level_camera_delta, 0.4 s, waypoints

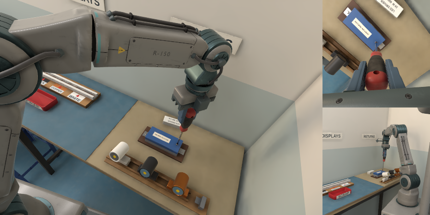R 128 404 343, 1 100 1, 91 -1 42, 32. Camera 1433, 9 73 68, 99 -12 0

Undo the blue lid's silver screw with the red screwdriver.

R500503500500428500491
